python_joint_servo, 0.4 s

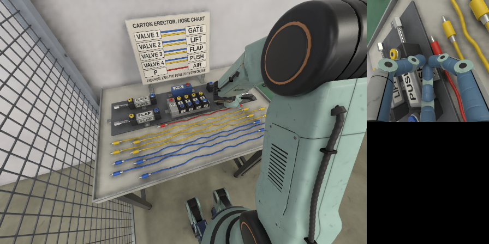R joints 10 16 117 -83 35 -53, 470 -240 43, 31 -66 -68, -28 62 -73, 5, tips 0 -12 145, 8 4 144, -8 4 144. Torso joints 161. Base. Head -17 53. Camera 52 188 553, 58 -18 -80, -29 -96 0
arm.servo_j([0.179, 0.278, 2.047, -1.450, 0.617, -0.919])
arm.gripper.move(0.005)
arm.move_thumb(0.000, -0.012, 0.145)
arm.move_index(0.008, 0.004, 0.144)
arm.move_middle(-0.008, 0.004, 0.144)
torso.move(0.161)
base.move(0.000, 0.000, 0.000)
head.move(-0.297, 0.923)

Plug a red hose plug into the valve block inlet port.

arm.servo_j([0.177, 0.311, 2.022, -1.420, 0.648, -0.902])
arm.gripper.move(0.014)
arm.move_thumb(0.000, -0.016, 0.146)
arm.move_index(0.013, 0.008, 0.146)
arm.move_middle(-0.013, 0.008, 0.146)
